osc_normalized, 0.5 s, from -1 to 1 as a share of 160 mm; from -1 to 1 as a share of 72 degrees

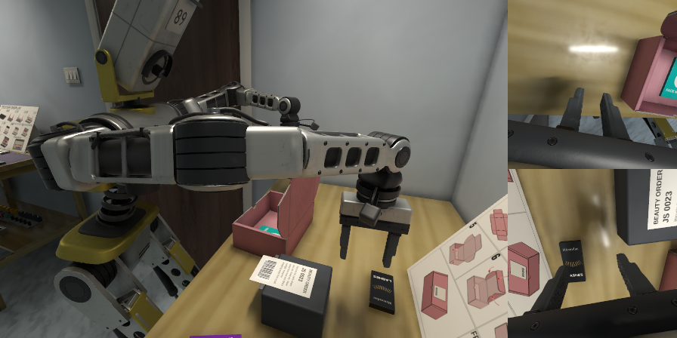R 574 -166 110, -1 0 -100, -98 19 1, 67. L 442 277 137, 9 -18 -98, -35 -93 13, 24. Base. Camera 411 -591 436, -12 93 -34, 99 12 -1

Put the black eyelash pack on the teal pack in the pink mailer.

[0.268, 0.120, -0.280, 0.003, 0.000, -0.095, -0.21, 0.000, 0.000, 0.000, 0.000, 0.000, 0.000, 0.56, 0.000, 0.000, 0.000]
